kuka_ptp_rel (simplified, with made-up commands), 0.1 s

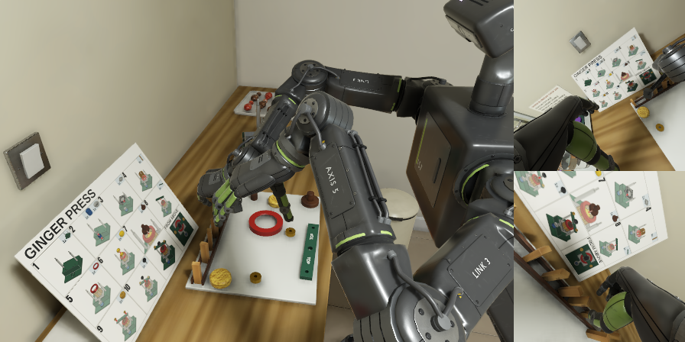R joints 98 10 -117 80 58 -79 74, 589 -94 99, -1 -44 -90, 100 -4 1, 17, tips 15 24 124, 15 69 125, 6 43 75, -10 40 66, -21 39 60. L joints 90 51 -59 121 71 -102 62, 449 197 307, 0 0 -100, -100 0 0, 96, tips 15 12 123, 21 -106 124, 4 -106 125, -13 -107 122, -28 -104 102. Torso joints 441. Base. Camera 385 726 736, 9 -84 -54, -99 -11 -1

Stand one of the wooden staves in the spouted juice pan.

R: PTP_REL {A1 -0.83, A2 -0.55, A3 0.06, A4 -1.06, A5 0.24, A6 -0.21, A7 0.07}
R: GRIP(16.8)
